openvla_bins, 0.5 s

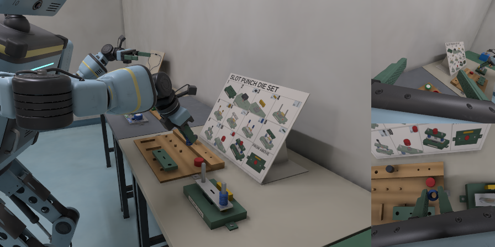R 13 43 872, 46 69 56, 55 27 -79, 21. L -225 -348 1434, 91 19 -37, -41 35 -84, 110. Camera 1260, -2 -94 -34

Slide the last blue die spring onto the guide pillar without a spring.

153 143 41 129 165 141 0 128 128 128 128 128 128 255
